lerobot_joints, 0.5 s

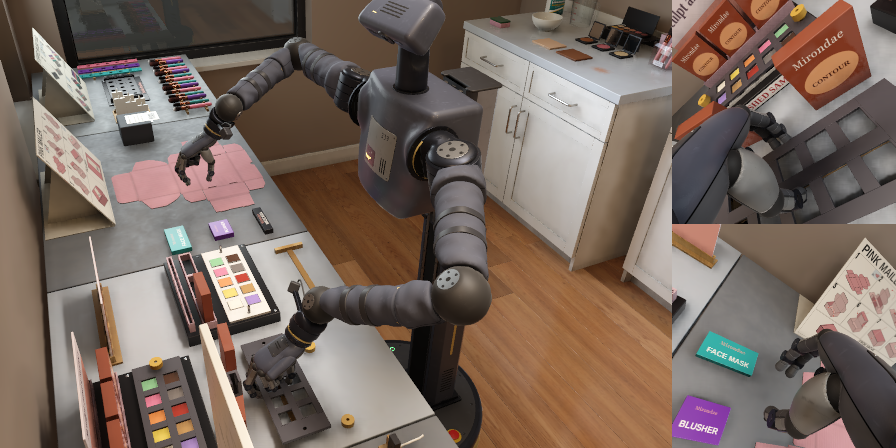R joints 105 87 -118 122 52 -55 58, 471 -399 163, 0 0 -100, 98 -18 0, 42, tips 15 18 124, 23 75 126, 6 75 126, -10 41 66, -21 39 59. L joints 77 62 -113 115 25 -51 85, 489 268 28, 0 1 -100, -100 0 0, 53, tips 15 -12 124, 24 -80 125, 6 -80 125, -10 -40 58, -21 -40 53. Torso joints 721. Base. Camera 726 1104 1019, -34 -75 -56, -91 41 1
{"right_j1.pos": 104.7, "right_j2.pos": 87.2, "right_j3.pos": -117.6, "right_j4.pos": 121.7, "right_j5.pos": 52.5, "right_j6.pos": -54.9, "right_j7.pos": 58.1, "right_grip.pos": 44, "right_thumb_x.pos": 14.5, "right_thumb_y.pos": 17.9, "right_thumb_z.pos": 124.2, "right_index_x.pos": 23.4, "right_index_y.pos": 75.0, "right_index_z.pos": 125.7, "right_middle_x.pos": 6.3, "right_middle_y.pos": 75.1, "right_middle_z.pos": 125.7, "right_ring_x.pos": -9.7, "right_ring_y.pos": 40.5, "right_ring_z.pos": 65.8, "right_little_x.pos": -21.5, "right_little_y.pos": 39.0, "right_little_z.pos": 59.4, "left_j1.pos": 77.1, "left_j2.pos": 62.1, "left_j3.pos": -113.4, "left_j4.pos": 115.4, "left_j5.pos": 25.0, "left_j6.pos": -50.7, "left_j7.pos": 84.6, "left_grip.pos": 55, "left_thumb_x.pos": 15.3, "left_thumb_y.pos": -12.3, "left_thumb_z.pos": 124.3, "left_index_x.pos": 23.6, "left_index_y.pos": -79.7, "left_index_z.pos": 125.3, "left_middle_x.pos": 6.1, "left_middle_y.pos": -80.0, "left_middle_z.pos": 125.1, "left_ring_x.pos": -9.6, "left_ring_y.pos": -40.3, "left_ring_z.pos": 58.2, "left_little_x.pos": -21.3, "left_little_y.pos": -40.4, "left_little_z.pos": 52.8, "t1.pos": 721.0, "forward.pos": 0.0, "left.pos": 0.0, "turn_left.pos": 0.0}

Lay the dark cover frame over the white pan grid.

{"right_j1.pos": 104.7, "right_j2.pos": 87.1, "right_j3.pos": -117.6, "right_j4.pos": 121.4, "right_j5.pos": 52.7, "right_j6.pos": -54.8, "right_j7.pos": 57.9, "right_grip.pos": 44, "right_thumb_x.pos": 14.6, "right_thumb_y.pos": 17.7, "right_thumb_z.pos": 124.2, "right_index_x.pos": 23.4, "right_index_y.pos": 75.5, "right_index_z.pos": 125.6, "right_middle_x.pos": 6.3, "right_middle_y.pos": 75.2, "right_middle_z.pos": 125.6, "right_ring_x.pos": -9.7, "right_ring_y.pos": 40.6, "right_ring_z.pos": 65.9, "right_little_x.pos": -21.3, "right_little_y.pos": 38.9, "right_little_z.pos": 59.4, "left_j1.pos": 80.3, "left_j2.pos": 60.7, "left_j3.pos": -110.4, "left_j4.pos": 131.4, "left_j5.pos": 27.5, "left_j6.pos": -67.3, "left_j7.pos": 89.2, "left_grip.pos": 39, "left_thumb_x.pos": 16.2, "left_thumb_y.pos": -27.7, "left_thumb_z.pos": 122.3, "left_index_x.pos": 22.8, "left_index_y.pos": -70.7, "left_index_z.pos": 124.4, "left_middle_x.pos": 6.1, "left_middle_y.pos": -73.0, "left_middle_z.pos": 124.0, "left_ring_x.pos": -10.5, "left_ring_y.pos": -41.8, "left_ring_z.pos": 56.6, "left_little_x.pos": -21.2, "left_little_y.pos": -40.9, "left_little_z.pos": 51.9, "t1.pos": 720.0, "forward.pos": 0.0, "left.pos": 0.0, "turn_left.pos": 0.0}
